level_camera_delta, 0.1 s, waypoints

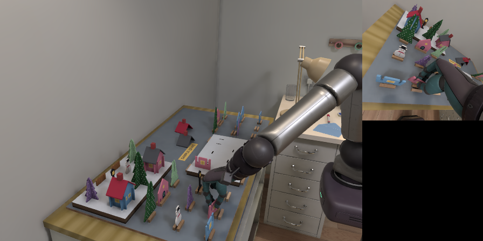R 97 570 705, 0 100 0, -77 0 64, 2, tips 15 37 125, 24 53 126, 7 54 126, -10 40 66, -21 39 60. Base. Camera 631, 0 39 92, 100 0 0

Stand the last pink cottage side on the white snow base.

R501471502500499500499t501516494i498494497m499495497r500500497l500500498 B500500500
